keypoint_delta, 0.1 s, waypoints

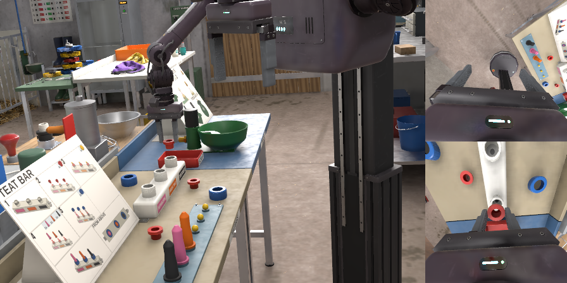R -191 491 1766, 0 100 0, -98 0 19, 39. L 37 157 913, 0 100 0, -64 0 77, 110. Base. Camera 639, -3 28 96, 100 9 0

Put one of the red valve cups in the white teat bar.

R499503501496501499507501499 L501500500499500499499500499 B500500500
